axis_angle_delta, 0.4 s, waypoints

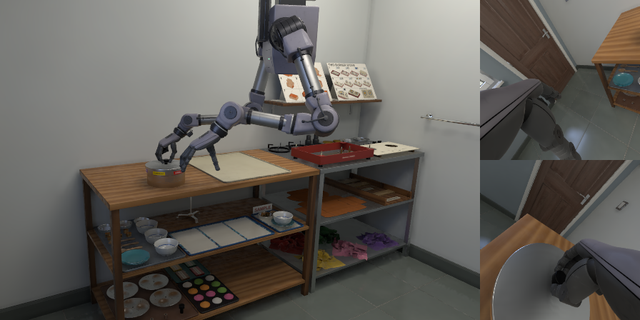R 530 -218 113, 6 -1 -100, 96 29 5, 21, tips 15 31 123, 22 66 125, 5 67 124, -12 43 56, -28 40 51. L 355 345 231, 0 0 -100, -100 0 0, 96, tips 15 12 123, 26 -105 124, 5 -106 125, -16 -106 122, -40 -102 103. Base. Camera 338 1679 593, -9 -97 -24, -100 8 3

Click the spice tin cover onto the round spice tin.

right position: -0.1 -0.1 0.1; rotation: -0.04 1.00 0.03 1.3; gripper: 0.6; thumb: 0.4 3.5 -1.6; index: -0.1 -1.8 -0.6; middle: 0.0 -1.9 -0.8; ring: 0.0 -0.1 0.0; little: 0.0 -0.1 0.1
left position: -0.2 0.0 0.0; rotation: 0.30 0.95 -0.01 0.1
base: 0.0 0.0 0.0
